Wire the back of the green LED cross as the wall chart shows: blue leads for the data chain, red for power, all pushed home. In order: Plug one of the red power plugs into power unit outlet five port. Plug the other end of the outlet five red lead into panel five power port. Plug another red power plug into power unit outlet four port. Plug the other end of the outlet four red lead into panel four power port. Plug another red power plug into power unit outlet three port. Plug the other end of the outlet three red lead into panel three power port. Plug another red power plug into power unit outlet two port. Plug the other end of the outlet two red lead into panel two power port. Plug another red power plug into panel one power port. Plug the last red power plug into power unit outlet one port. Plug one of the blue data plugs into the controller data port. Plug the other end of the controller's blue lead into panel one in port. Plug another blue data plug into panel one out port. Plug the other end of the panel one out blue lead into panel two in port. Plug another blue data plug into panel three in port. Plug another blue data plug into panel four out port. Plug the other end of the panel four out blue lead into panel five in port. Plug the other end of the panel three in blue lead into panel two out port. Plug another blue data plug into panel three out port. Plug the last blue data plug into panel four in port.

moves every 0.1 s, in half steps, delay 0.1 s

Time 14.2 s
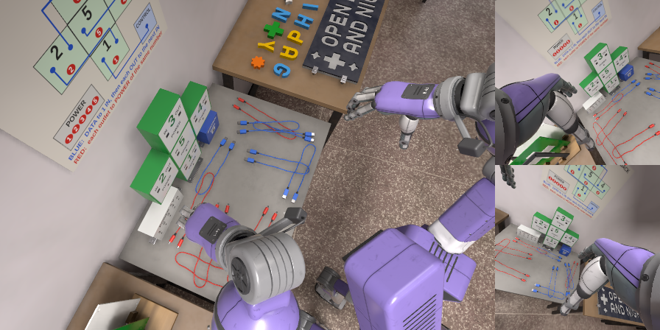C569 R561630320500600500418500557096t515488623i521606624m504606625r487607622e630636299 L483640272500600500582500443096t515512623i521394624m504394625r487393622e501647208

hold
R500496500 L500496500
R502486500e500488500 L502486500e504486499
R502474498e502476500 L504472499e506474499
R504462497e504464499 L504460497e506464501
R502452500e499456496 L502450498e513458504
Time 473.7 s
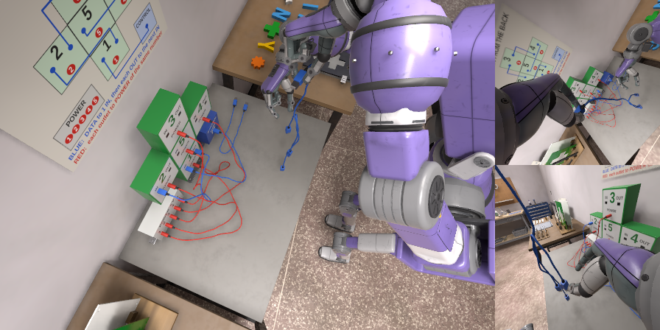C569 R524697370531574440412500453019t515523624i515570626m507544574r490541566e598688424 L523614340493593463579482441002t514464624i516439625m507455563r489457555e552603280

hold
hold
hold
hold
hold
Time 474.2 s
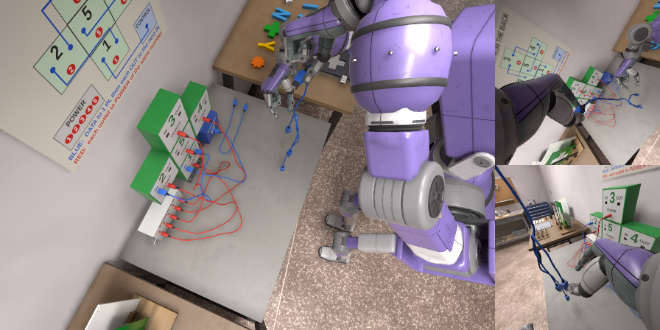C569 R524697370531574440412500453019t515523624i515570626m507544574r490541566e598688424 L523614340493593463579482441002t514464624i516439625m507455563r489457555e552603280

hold
hold
hold
hold
hold
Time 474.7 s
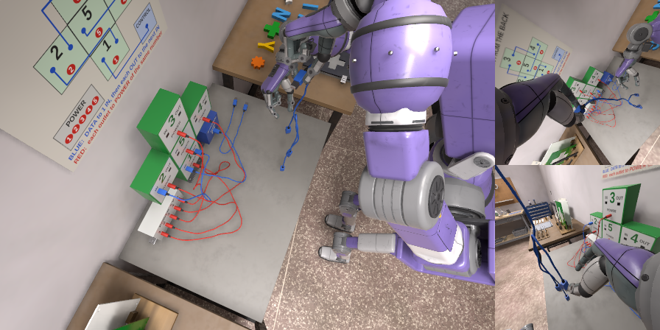C569 R524697370531574440412500453019t515523624i515570626m507544574r490541566e598688424 L523614340493593463579482441002t514464624i516439625m507455563r489457555e552603280

hold
hold
hold
hold
hold
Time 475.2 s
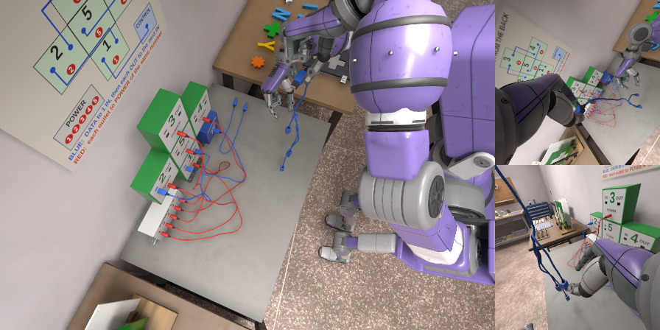C569 R524697370531574440412500453019t515523624i515570626m507544574r490541566e598688424 L523614340493593463579482441002t514464624i516439625m507455563r489457555e552603280

hold
hold
hold
hold
hold
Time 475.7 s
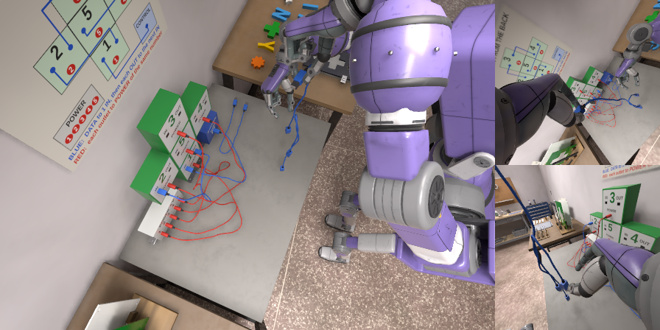C569 R524697370531574440412500453019t515523624i515570626m507544574r490541566e598688424 L523614340493593463579482441002t514464624i516439625m507455563r489457555e552603280

hold
hold
hold
R503508495498506498500t500501500i499499500
R507516493495514497500t500504499i500496499
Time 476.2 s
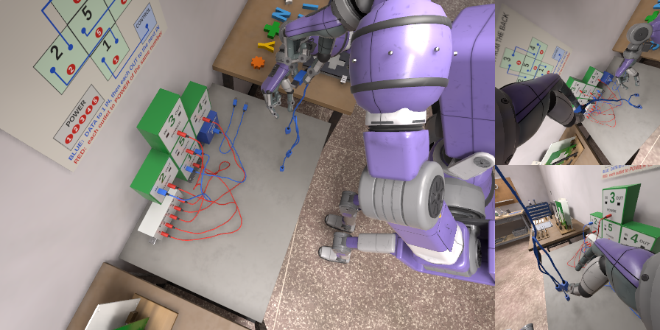C569 R524697370531574440412500453019t515523624i515570626m507544574r490541566e598688424 L523614340493593463579482441002t514464624i516439625m507455563r489457555e552603280

R511520492495516497500t501508499i501492498m500500498r500500498 L500500500
R513518491495516497500t500501500i500498500m499500500r500499500
R512518489493516497500t500503500i500496500m500500499r500500499
R510520490493518497500t499497501i499504501m500500501r500500501
R510520490493516497500t500498501m500500501r500500501
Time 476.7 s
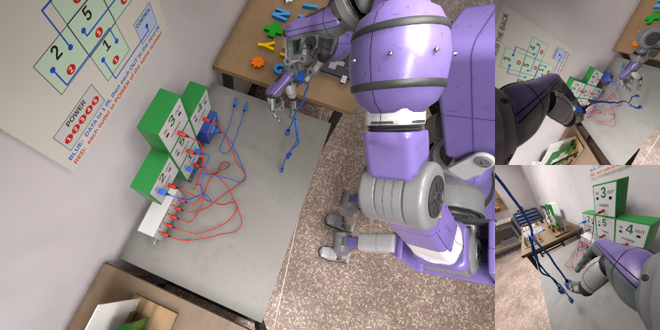C569 R526701367524570432406500467011t515528624i516564625m506544573r490540565e605690426 L523614340493593463579482441000t514463624i516441625m507455563r489457555e552603280

R510518490496514499500
R510518488
R505516487498504500500
R503514485
R504512487
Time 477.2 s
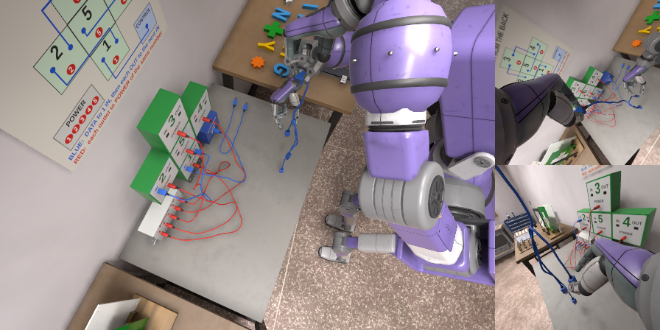C569 R528706364518567428403500475015t515526625i515568625m506544574r490540566e611692427 L523614340493593463579482441000t514463624i516441625m507455563r489457555e552603280

R502506491
hold
hold
hold
hold
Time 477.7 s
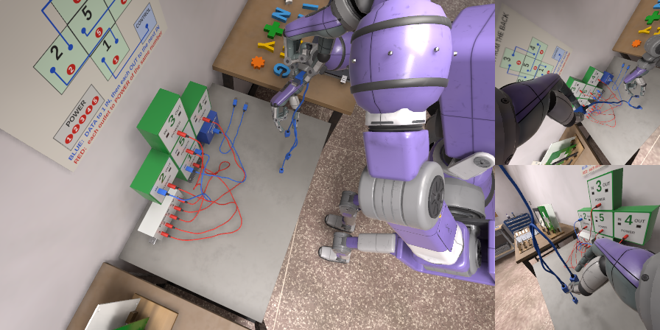C569 R528707362518567428403500475015t515526625i515568625m506544574r490540566e612693427 L523614340493593463579482441000t514463624i516441625m507455563r489457555e552603280

Rt500505500i500497500
Rt500506500i500495500
Rt500506500
Rt500506500i500495500
Rt500505500i501495500
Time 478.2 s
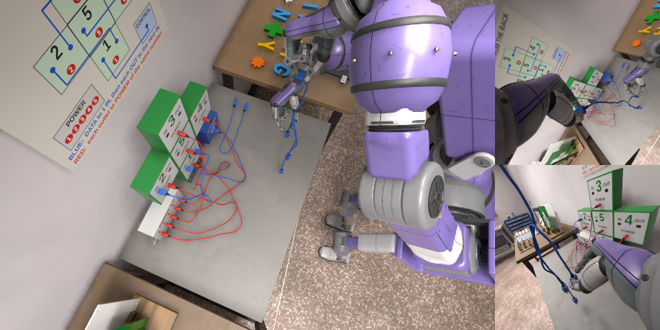C569 R528707362518567428403500475007t515532625i515563625m506544574r490540566e612693427 L523614340493593463579482441000t514463624i516441625m507455563r489457555e552603280

Rt500505500i501495500
Rt500505500i501495500
Rt500505500i500495500
Rt500506500i500495500 Lt502493498
Ri500495500
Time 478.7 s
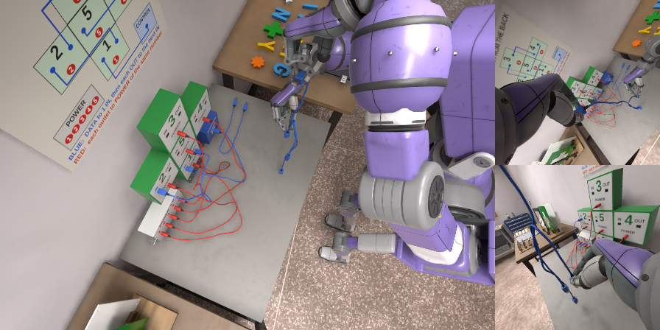C569 R528707362518567428403500475000t515539625i516556626m506544574r490540566e612693427 L523614340493593463579482441000t514463624i516441625m507455563r489457555e552603280

Rt500503499i501497499
Rt500509497i501492497m500500499r500500499
R500500500502498500500t501517494i503485494m500500497r500500497
Rt500507498i501494498
Rt500505499i500495499m500500497r500500497
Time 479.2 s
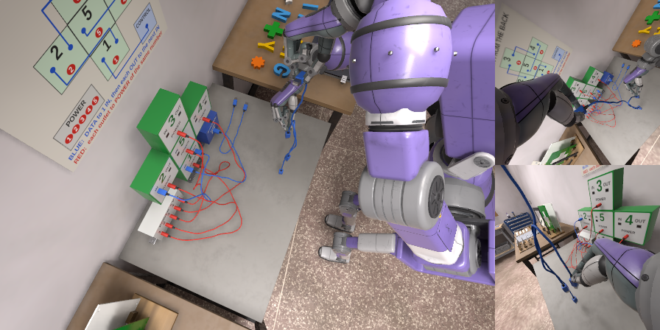C569 R528707362519568429403500474000t515544624i517553626m506544572r490540564e611693427 L523614340493593463579482441000t515463624i516441625m507455563r489457555e552603280

Rt500504499i500496499m500500497r500500497
Rm500500497
Rt501504498i501495498r500501498
hold
hold
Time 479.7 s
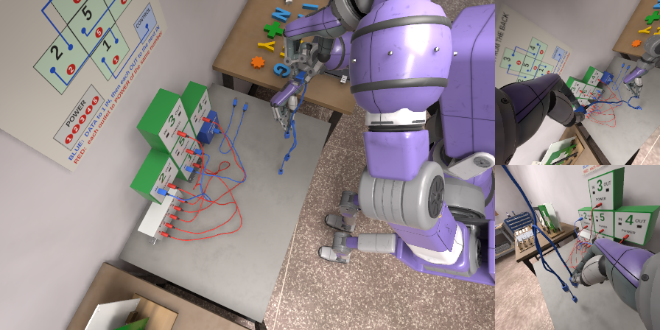C569 R528707362519568429403500474000t515542625i517554626m506544568r490541560e611693427 L523614340493593463579482441000t515463624i516441625m507455563r489457555e552603280

Ri501496499
hold
hold
hold
hold
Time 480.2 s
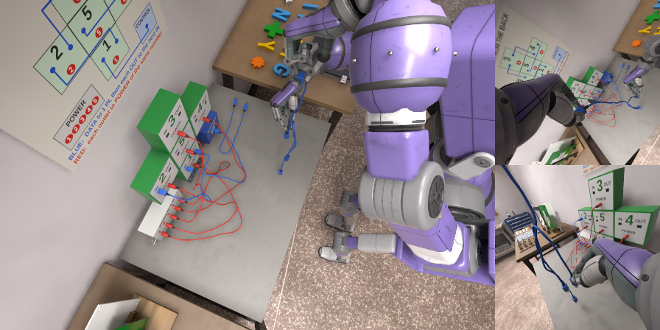C569 R528707362519568429403500474000t515542624i517554626m506544568r490541560e611693427 L523614340493593463579482441000t515463624i516441625m507455563r489457555e552603280

Rt500504498 Lt499492498
hold
hold
Ri500497499
hold
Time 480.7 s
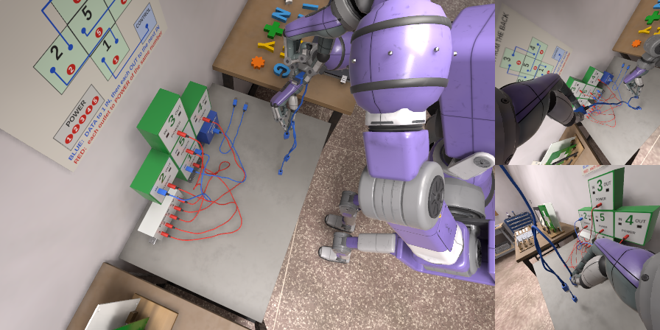C569 R528707362519568429403500474000t515542624i517553626m506544568r490541560e611693427 L523614340493593463579482441000t514463624i516441625m507455563r489457555e552603280

Rt500501499i500499499m500500501r500500501
Rt500493500i499506500m500500503r500499503 Lt502492498i501509497
Rt500485500i499514500m500500505r500499505
Rt500484500i498515500m500500502r500499505
Rt500489500m500500502r500500503
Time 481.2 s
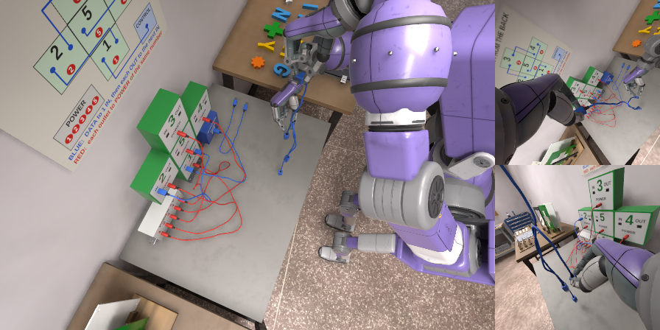C569 R528707362519568429403500474005t515533624i516562626m506544572r490540564e611693427 L523614340493593463579482441000t514463624i516441625m507455563r489457555e552603280

Rm500500502
hold
hold
Rt500501500
hold
R500500502498500500500
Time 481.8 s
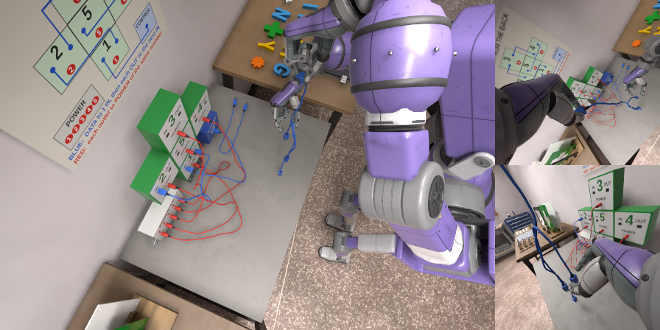C569 R528707362519568429403500474016t515525624i515569625m506544574r490540566e611693427 L523614340493593463579482441000t514463624i516441625m507455563r489457555e552603280

hold
hold
hold
hold
hold
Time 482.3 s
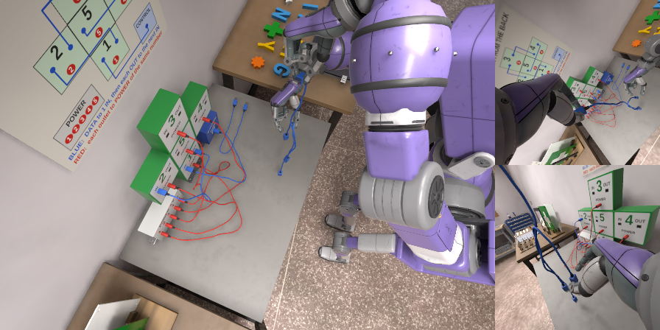C569 R528707363519567428403500474015t515526624i515569625m506544574r490540566e611693427 L523614340493593463579482441000t514463624i516441625m507455563r489457555e552603280

Rt500500501
hold
hold
hold
hold
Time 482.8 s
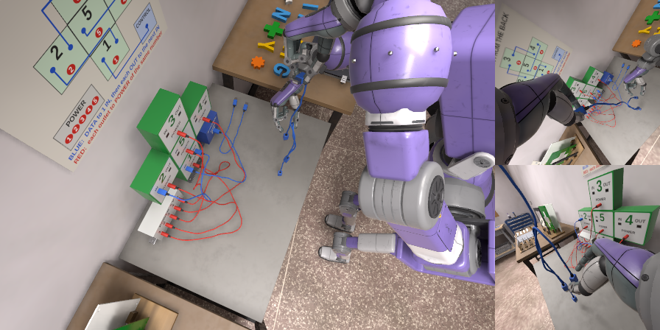C569 R528707363519567428403500474016t515526625i515569625m506544574r490540566e611693427 L523614340493593463579482441000t514464624i516441625m507455563r489457555e552603280

hold
hold
hold
hold
hold
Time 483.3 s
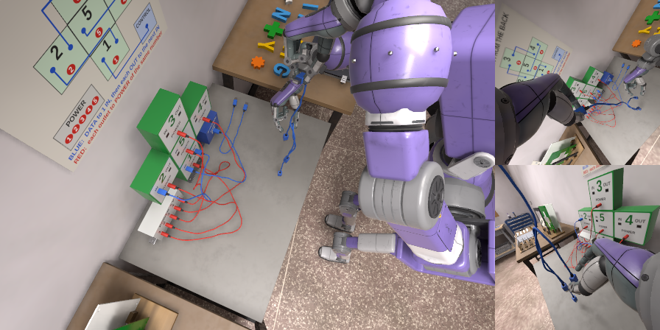C569 R528707363519567428403500474016t515526625i515569625m506544574r490540566e611693427 L523614340493593463579482441000t514464624i516441625m507455563r489457555e552603280

hold
hold
hold
hold
hold
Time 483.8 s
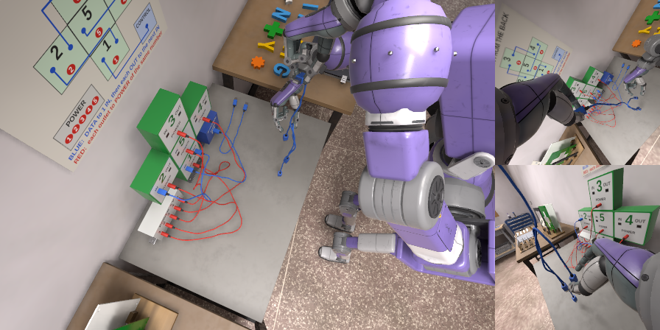C569 R528707363519567428403500474016t515526625i515569625m506544574r490540566e611693427 L523614340493593463579482441000t514464624i516441625m507455563r489457555e552603280

hold
Lt502491497i501508498
hold
hold
hold
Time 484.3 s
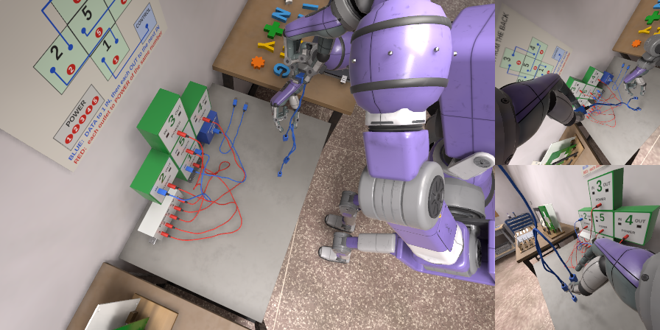C569 R528707363519567428403500474016t515526625i515569625m506544574r490540566e611693427 L523614340493593463579482441000t515463624i516440625m507455563r489457555e552603280

hold
hold
hold
hold
hold
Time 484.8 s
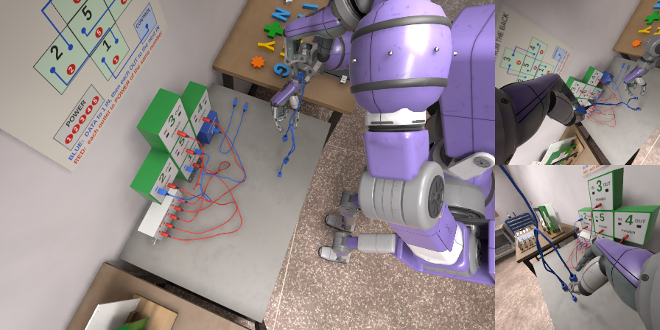C569 R528707363519567428403500474016t515526625i515569625m506544574r490540566e611693427 L523614340493593463579482441000t515463624i516440626m507455563r489457555e552603280

hold
hold
hold
Lt500492498i502510497
hold
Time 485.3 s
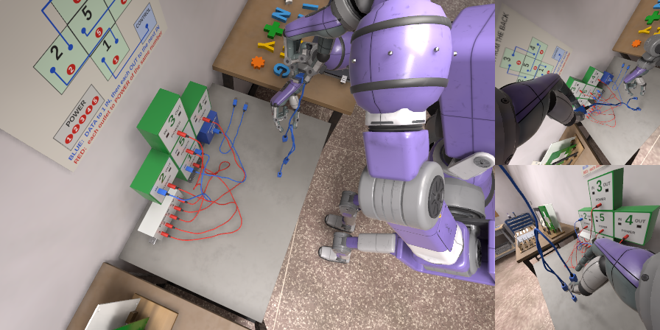C569 R528707363519567428403500474016t515526625i515569625m506544574r490540566e611693427 L523614340493593463579482441000t515463624i516440626m507455563r489457555e552603280

hold
hold
hold
hold
hold
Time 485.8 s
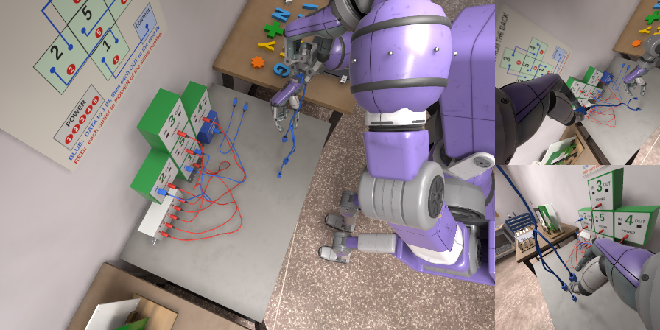C569 R528707363519567428403500474016t515526625i515569625m506544574r490540566e611693427 L523614340493593463579482441000t514463624i516441625m507455563r489457555e552603280

hold
hold
hold
hold
hold
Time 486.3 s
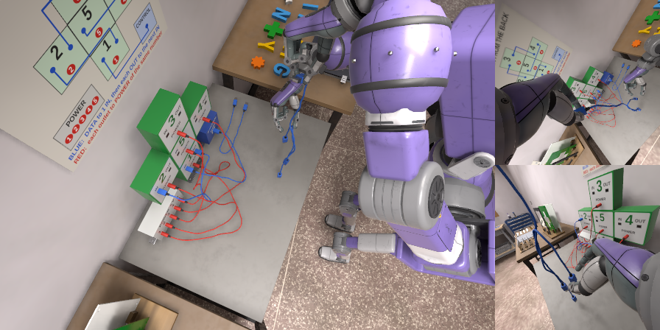C569 R528707363519567428403500474016t515526625i515569625m506544574r490540566e611693427 L523614340493593463579482441000t514463624i516441625m507455563r489457555e552603280

hold
hold
Lt502491497i500508497
hold
hold
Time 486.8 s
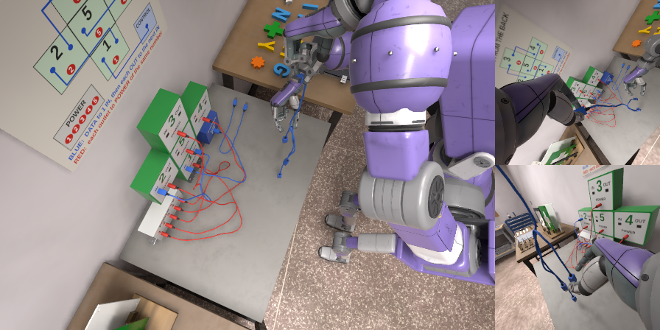C569 R528707363519567428403500474016t515526625i515569625m506544574r490540566e611693427 L523614340493593463579482441000t514463624i516441625m507455563r489457555e552603280

hold
hold
hold
hold
hold
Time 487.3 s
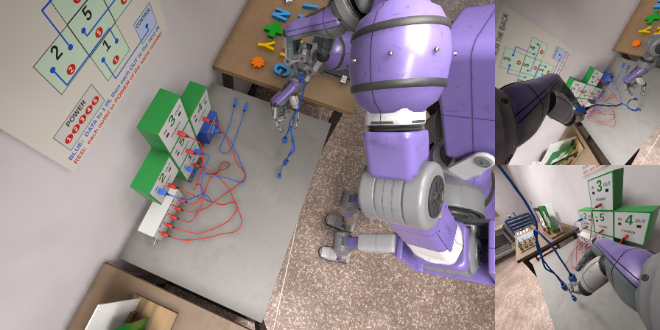C569 R528707363519567428403500474016t515526625i515569625m506544574r490540566e611693427 L523614340493593463579482441000t515463624i516441625m507455563r489457555e552603280

hold
hold
hold
hold
hold
